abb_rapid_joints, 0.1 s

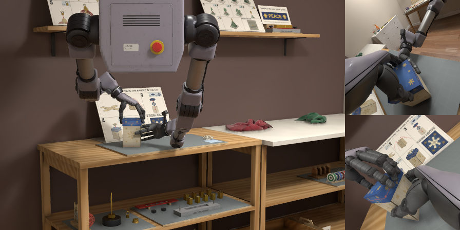R joints 27 -8 32 -85 47 142, 600 53 81, -4 97 -23, 100 3 -2, 83, tips 15 0 125, 25 97 125, 5 98 126, -15 99 123, -37 90 109. L joints 45 2 46 -138 93 91, 593 82 135, -3 -5 -100, 0 100 -5, 84, tips 14 -2 124, 26 -101 125, 5 -100 125, -16 -101 122, -38 -93 107. Torso joints 590. Base. Camera -1779 -70 443, 99 -2 -12, -2 -100 0
T_ROB_R: MoveAbsJ [27.1,-8.3,32.1,-85.1,46.7,142.0], vmax, fine, tool0;
T_ROB_R: g_MoveTo 82.7;
T_ROB_R: Set_thumb [14.5,0.2,124.7];
T_ROB_R: Set_index [25.1,97.5,125.2];
T_ROB_R: Set_middle [5.0,98.4,126.0];
T_ROB_R: Set_ring [-15.4,99.1,122.5];
T_ROB_R: Set_little [-37.0,89.5,108.9];
T_ROB_L: MoveAbsJ [44.9,2.2,45.7,-138.3,92.7,90.6], vmax, fine, tool0;
T_ROB_L: g_MoveTo 83.9;
T_ROB_L: Set_thumb [14.0,-1.6,124.3];
T_ROB_L: Set_index [25.5,-101.4,125.3];
T_ROB_L: Set_middle [5.0,-99.6,125.5];
T_ROB_L: Set_ring [-15.6,-100.6,122.2];
T_ROB_L: Set_little [-37.9,-93.5,107.0];
Set_torso [590.1];
Set_base [0.0,0.0,0.0];

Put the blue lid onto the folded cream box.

T_ROB_R: MoveAbsJ [27.1,-8.3,32.1,-85.1,46.8,142.0], vmax, fine, tool0;
T_ROB_R: g_MoveTo 91.0;
T_ROB_R: Set_thumb [14.5,-6.8,124.7];
T_ROB_R: Set_index [25.1,102.5,125.2];
T_ROB_R: Set_middle [5.0,104.4,126.0];
T_ROB_R: Set_ring [-16.5,105.1,121.5];
T_ROB_R: Set_little [-39.0,96.6,105.9];
T_ROB_L: MoveAbsJ [45.9,2.3,42.8,-137.8,92.1,89.2], vmax, fine, tool0;
T_ROB_L: g_MoveTo 69.2;
T_ROB_L: Set_thumb [14.4,-25.8,123.4];
T_ROB_L: Set_index [30.5,-93.5,127.8];
T_ROB_L: Set_middle [2.0,-86.6,125.5];
T_ROB_L: Set_ring [-17.6,-96.3,123.5];
T_ROB_L: Set_little [-38.4,-94.0,107.3];
Set_base [0.0,-0.1,0.0];
